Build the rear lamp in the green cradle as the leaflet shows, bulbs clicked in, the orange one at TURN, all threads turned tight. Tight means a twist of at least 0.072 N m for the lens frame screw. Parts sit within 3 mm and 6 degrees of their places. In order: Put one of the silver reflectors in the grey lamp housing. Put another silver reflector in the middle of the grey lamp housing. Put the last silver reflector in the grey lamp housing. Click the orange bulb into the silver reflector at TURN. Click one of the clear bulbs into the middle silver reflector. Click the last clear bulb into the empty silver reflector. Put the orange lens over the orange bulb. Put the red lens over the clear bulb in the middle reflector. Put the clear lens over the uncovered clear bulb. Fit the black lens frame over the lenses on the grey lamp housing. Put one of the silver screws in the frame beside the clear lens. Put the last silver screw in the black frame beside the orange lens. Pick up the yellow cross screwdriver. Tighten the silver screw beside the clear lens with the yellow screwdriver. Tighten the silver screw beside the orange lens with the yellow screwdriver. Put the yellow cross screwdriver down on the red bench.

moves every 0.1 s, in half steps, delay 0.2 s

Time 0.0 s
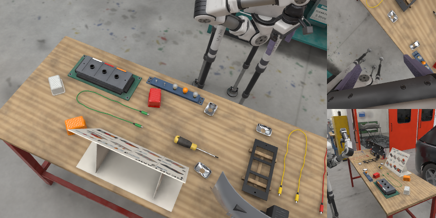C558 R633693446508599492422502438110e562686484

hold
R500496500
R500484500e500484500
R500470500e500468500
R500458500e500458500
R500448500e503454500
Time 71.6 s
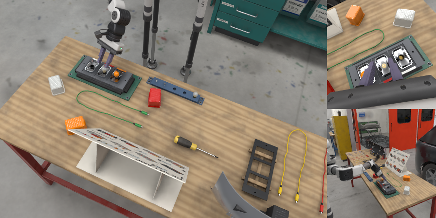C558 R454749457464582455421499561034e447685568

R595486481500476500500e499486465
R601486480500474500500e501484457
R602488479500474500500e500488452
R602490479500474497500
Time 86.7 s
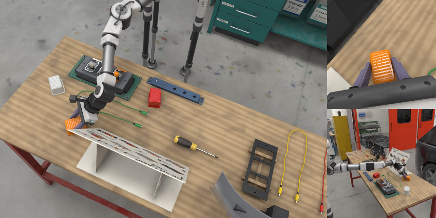C558 R429766388438575478466500594052e474706490

R500500500500500500497
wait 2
R503484503
R506468511500496500500
R517458534500488500500
R530460562500482500500
R540460581500476500500
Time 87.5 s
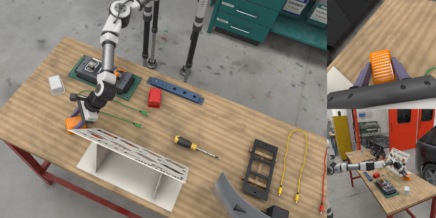C558 R430763389438575477465500594052e472704492

R546464590500472500500
R547466591501472499500
R549466589501472499500
R549466589501472499500e467456602
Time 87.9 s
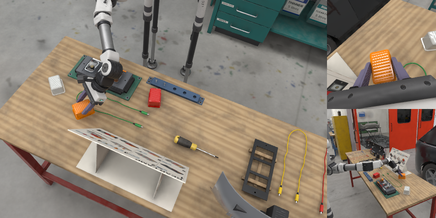C558 R438754405442575466449500586052e456694513

R550466591501472499500e476458602
R552466589501472499500e482462604
R552468589501472499500e489466603
R552468589501472499500e496470604
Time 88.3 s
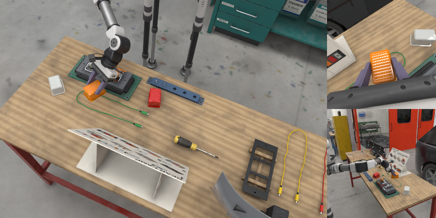C558 R448747424451575455433500574052e449685535

R554470589501472499500e502472606
R554472583501472499500e507478600
R551480572501472499500e511484590
R537508531500474500500e503504548
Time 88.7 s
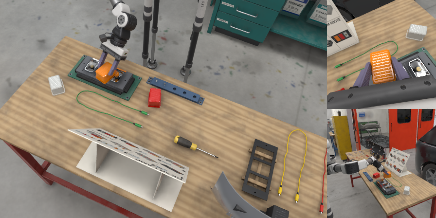C558 R461739446463575445417500556052e448677562

R522536490500478500500e493524502
R510554480e486534485
R502556491500496497500e491536486
R501540499
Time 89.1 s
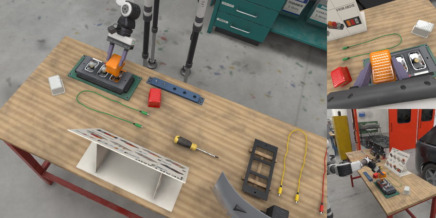C558 R468741452472575440409499542052e448679568

R500526500
hold
R500504500
hold
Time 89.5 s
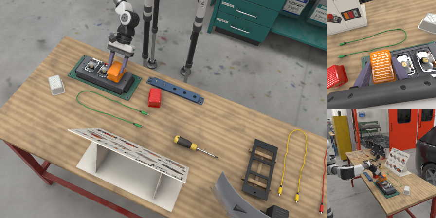C558 R468751450474575440408500540052e446685566

hold
R500508500
R501518501501498501500
R501522501
R500520503
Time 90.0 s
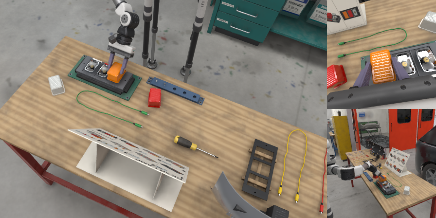C558 R468751450474575440408500540052e446686566

R499516501
R500510500
hold
R500502500
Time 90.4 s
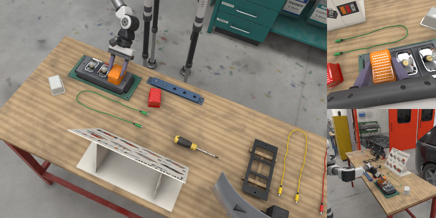C558 R468756451474576440408500539052e446689565

hold
hold
R500500500499500501506
hold
hold
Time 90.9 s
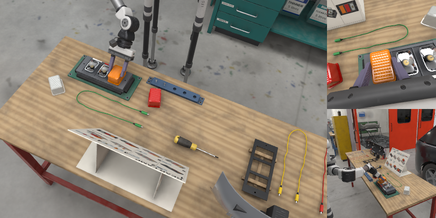C558 R468756451474576440408500539052e446689565

hold
hold
hold
R500482500
R500466500
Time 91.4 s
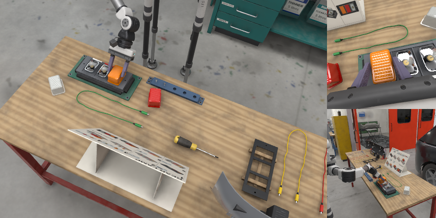C558 R468756451473575440408499539058e446690565

R500456500e507464504
R501458499e507462504
R512470495501498499500
R529486489501494499500
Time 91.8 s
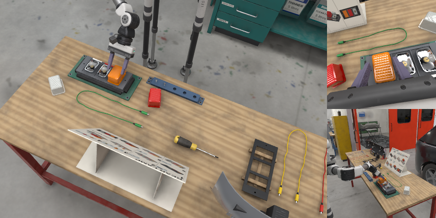C558 R468750451473575440408499540058e446685566

R554492479503488500500
R575494470504484498513
R587496466504482498500e503492428
R590498463504482498500e504490423
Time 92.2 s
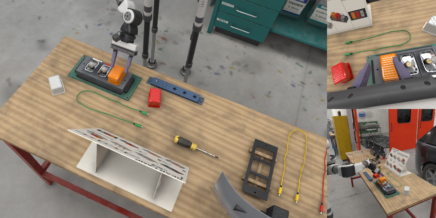C558 R475746448477576439406499535058e447681562

R592504464504482498500e507496420
R590508465504482498500e511502419
R590514465504480498500
R586520467504482498500
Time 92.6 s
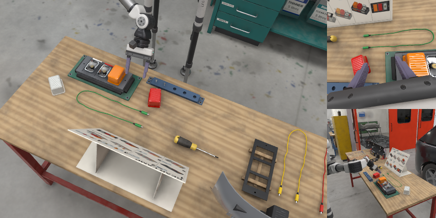C558 R494745440486578439403500522071e448680545

R569528471504486498500
R547534475503490500500
R523534483503494500500
R508528491
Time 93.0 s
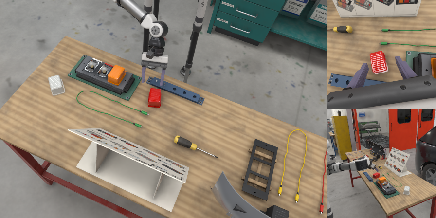C558 R512750433494580441400500510071e451683528

R501514496
hold
hold
R499516499
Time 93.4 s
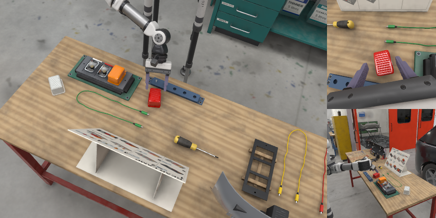C558 R515755430496581442400500507071e452687523

R500534494499498499497e500518494
R501544490
R499542489
R500534492499500501497
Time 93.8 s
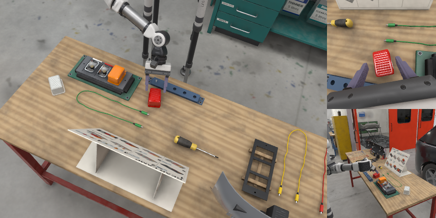C558 R515759430496581441400500507071e452689523

R498522496
R499510499500500500497
hold
hold
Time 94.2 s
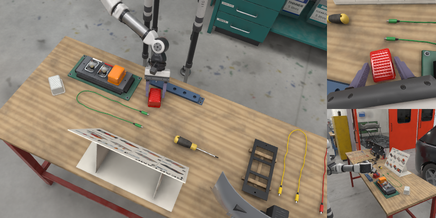C558 R515767428496581441400500506062e452694521

R500500500500500500497
hold
R500500500500500500497
hold
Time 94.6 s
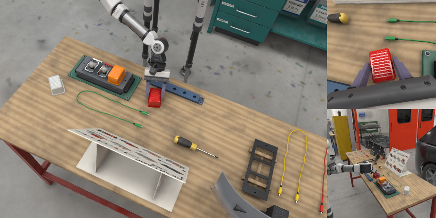C558 R515767428496581441400500506059e452694521

R500500500500500500497
hold
R500500500500500500497
hold
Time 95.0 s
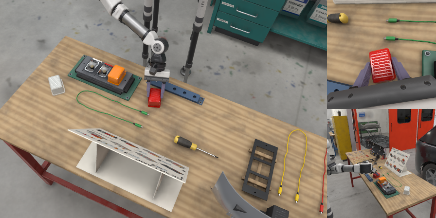C558 R515767428496581441400500506052e452694521

R501500501500500500497
hold
R501500499
hold
R500500500
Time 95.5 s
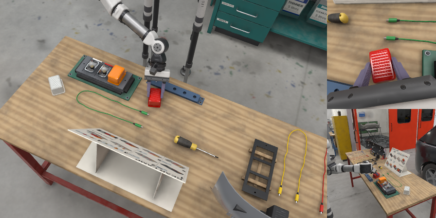C558 R515767428496581441400500506052e452694521

R499496501
R499482501
R495464503500502500500
R479442508500504500500
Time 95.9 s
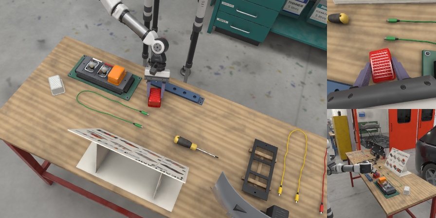C558 R515766428496581441400500506052e452694521

R464424516500506500500e494440543
R454414521500508500500
R449414524500510500500
R443420527500510500500
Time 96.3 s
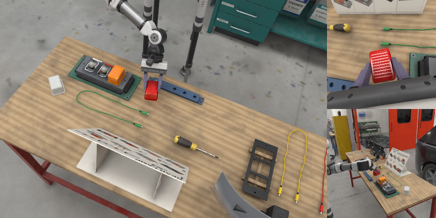C558 R510752431494581441400500510052e451686526

R439426529500510500500
R435432530500510500500
R431438532500510500500e488506573
R424446534500510500500e487520574
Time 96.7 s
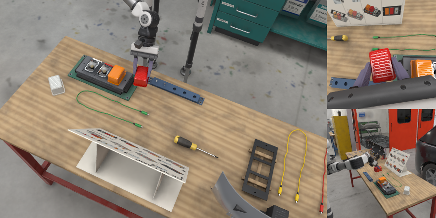C558 R497735437490580442401500517052e450675541

R418454537500510500500
R413460540500510500500
R412466542500510500500
R417480538500508500500
